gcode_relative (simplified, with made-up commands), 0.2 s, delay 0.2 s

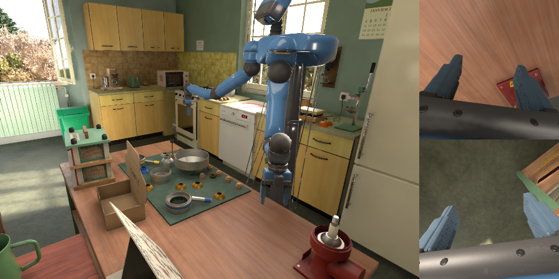R 469 -698 959, 0 0 -100, 0 100 0, 94. L 235 641 936, 3 9 -100, -98 20 -1, 74. Base. Camera 596 1376 1453, -14 -93 -34, -99 15 2

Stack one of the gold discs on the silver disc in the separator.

T2 G91 G1 X22.2 Y-39.8 Z-14.4 A-1.6 B0.5 C-2.0 S73.9
